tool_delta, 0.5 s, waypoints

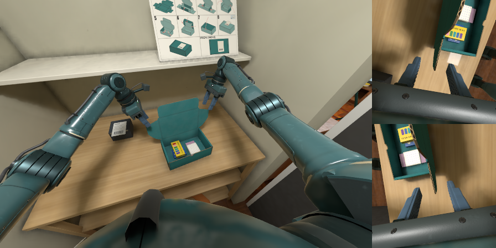R 116 381 558, -30 94 -15, -41 2 91, 50. L -184 384 434, 31 94 12, 38 -1 -93, 50. Base. Head -14 43. Camera 607, 0 68 73, 100 0 0

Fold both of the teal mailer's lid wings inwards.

R497495524498500502500 L497510525503500499500 B500500500
